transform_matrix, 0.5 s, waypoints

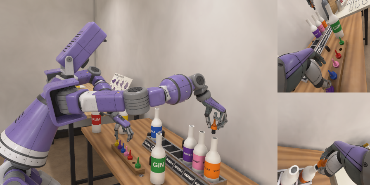R 662 -444 313, -1 1 -100, 85 -52 -1, 21, tips 16 27 125, 24 64 126, 7 63 125, -10 43 56. L 412 32 110, 0 0 -100, -72 69 0, 56, tips 15 -11 124, 24 -82 126, 6 -82 125, -10 -40 66. Base. Camera -121 -1278 703, 42 88 -22, 90 -43 2
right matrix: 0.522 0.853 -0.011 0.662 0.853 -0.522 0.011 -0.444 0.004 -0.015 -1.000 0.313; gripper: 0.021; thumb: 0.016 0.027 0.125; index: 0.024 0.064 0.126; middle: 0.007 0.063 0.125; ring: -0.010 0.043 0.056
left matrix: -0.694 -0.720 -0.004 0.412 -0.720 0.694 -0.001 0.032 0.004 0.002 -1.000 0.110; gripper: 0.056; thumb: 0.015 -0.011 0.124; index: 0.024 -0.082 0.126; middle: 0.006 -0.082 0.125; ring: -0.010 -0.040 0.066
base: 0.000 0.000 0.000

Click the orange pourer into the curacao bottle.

right matrix: 0.537 0.844 -0.002 0.665 0.844 -0.537 0.006 -0.450 0.004 -0.005 -1.000 0.316; gripper: 0.006; thumb: 0.019 0.056 0.114; index: 0.022 0.048 0.120; middle: 0.006 0.051 0.119
left matrix: -0.699 -0.715 0.005 0.412 -0.715 0.699 -0.004 0.026 0.000 -0.006 -1.000 0.106; middle: 0.007 -0.082 0.125
